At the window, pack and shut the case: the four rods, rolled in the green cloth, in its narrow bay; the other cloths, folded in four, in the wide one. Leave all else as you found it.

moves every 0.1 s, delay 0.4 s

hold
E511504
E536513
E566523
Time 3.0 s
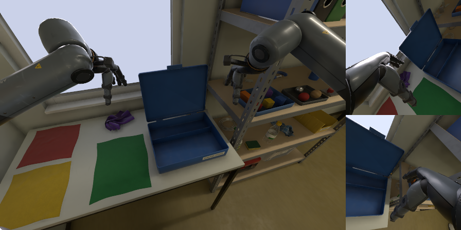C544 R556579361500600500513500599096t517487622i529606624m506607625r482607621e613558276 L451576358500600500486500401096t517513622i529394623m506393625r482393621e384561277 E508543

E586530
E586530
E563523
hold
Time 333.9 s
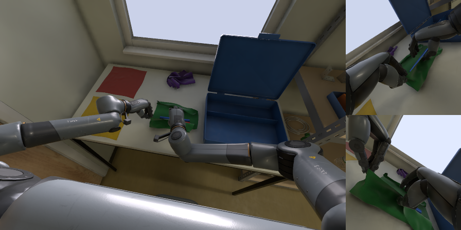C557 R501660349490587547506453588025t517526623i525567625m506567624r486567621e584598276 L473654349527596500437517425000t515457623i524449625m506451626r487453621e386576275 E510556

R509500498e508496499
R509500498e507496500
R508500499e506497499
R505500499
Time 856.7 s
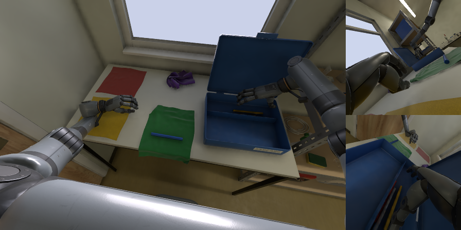C557 R604649358500600500401500516096t517463606i532630607m506628610r480629606e605577277 L451657363579559514442581489022t517472624i525434625m506434625r486434621e420604289 E510556

Rm500502500r500502499
Ri500502499m500502500r500503499
Rm500502500r500503498
Ri500502498m500502500
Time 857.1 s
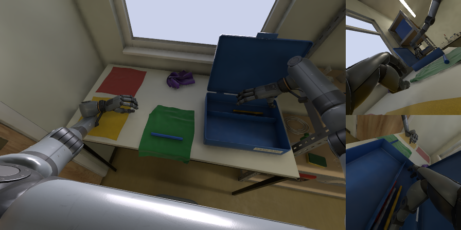C557 R604649358500600500401500516096t517463606i533636602m506626614r479632606e605577277 L451657363579559514442581489022t517472624i525434625m506434625r486434621e420604289 E510556

Ri500503498m500502500r500503498
Rm500502500
Ri500502498m500502499
Ri500502498m500503499r500502499
Rr500502499
Rr500502499
Rm500502500r500502498
Ri500501499r500503498
Rt502502503i500497503m500498503r500497503
Rt500506506i499496505m500493504r501494505
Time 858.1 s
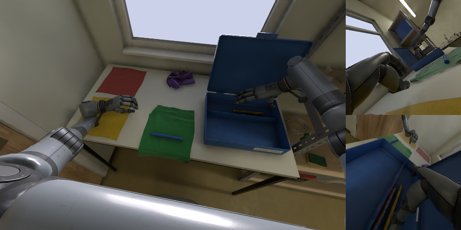C557 R604649358500600500401500516096t517463606i533642597m506632613r479638602e605577277 L451657363579559514442581489022t517472624i525434625m506434625r486434621e420604289 E510556

Rt499512509i500498503r501494505
Rt496510507i499495506m500493504r501494505
Rt496510506m500493503r501494505
Rt497509505i499495505m500493503r501494505
Rt499509504i499495505m500493503r501494504
Rt500508504i499494505m500493503r501494504
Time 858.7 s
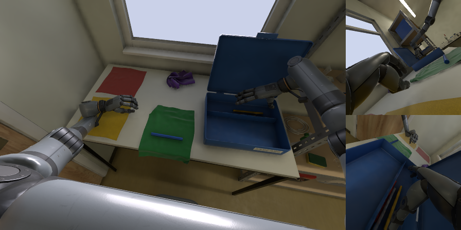C557 R604649358500600500401500516096t517468612i533640600m506629616r479635605e605577277 L451657363579559514442581489022t517472624i525434625m506434625r486434621e420604289 E510556

Rt500507503i499494505m500493503r501493504
Rt500504501i499494504m500493502r501493504
Rt501505502i499494504m500493502r501493504
Rt501504501i499494504m500493502r501493503
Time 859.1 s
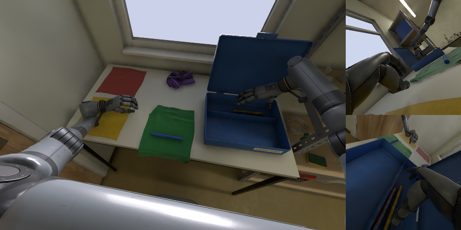C557 R604649358500600500401500516096t513480619i532633607m506621620r480629611e605577277 L451657363579559514442581489022t517472624i525434625m506434625r486434621e420604289 E510556

Ri499494504m500493502r501493503
Rt500502500i499494503m500493501r501493503
R500500500500501499500t500502500i499493503m500493501r501493503
R500499499500504499500t500500499i499493503m500493501r501493502
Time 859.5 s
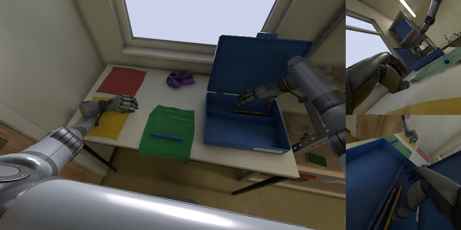C557 R604649358500600500401500516096t514487621i531625613m506612623r481620615e605577277 L451657363579559514442581489022t517472624i525434625m506434625r486434621e420604289 E510556

R500499498500508499500t500499500i499493503m500493501r501493502e513500488
R500498498500510499500t500501500i499493502m500493500r501493502
R500498498499513499500t500504501i499493502m500493500r501493502
R500498499499515499500t501506501i499493502m500493500r501493502
